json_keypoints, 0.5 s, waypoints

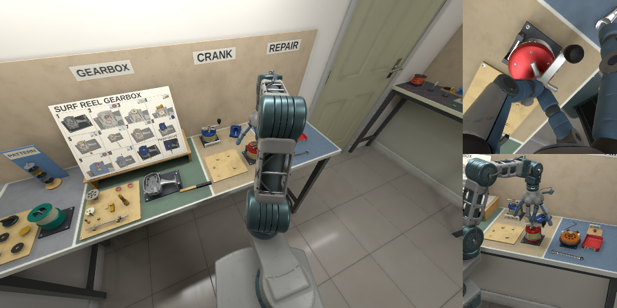R 604 -41 135, 0 0 -100, -99 -11 0, 0, tips 0 -7 157, 99 0 155, 0 8 156, -99 0 155. Camera 20 154 667, 68 -8 -72, -11 -99 0
{"arm": {"points": [603.6, -40.6, 255.2, 613.7, -39.4, 135.2, 593.8, -41.7, 135.1], "thumb": [0.0, -6.8, 156.5], "index": [98.9, 0.0, 155.5], "middle": [0.0, 7.7, 156.5], "ring": [-99.0, 0.0, 155.2]}}

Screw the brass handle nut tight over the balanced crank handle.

{"arm": {"points": [603.8, -40.5, 257.6, 619.3, -33.3, 137.6, 588.3, -47.7, 137.6], "thumb": [0.0, -16.0, 157.4], "index": [123.6, 0.0, 137.8], "middle": [0.0, 16.7, 157.4], "ring": [-123.6, 0.0, 137.7]}}
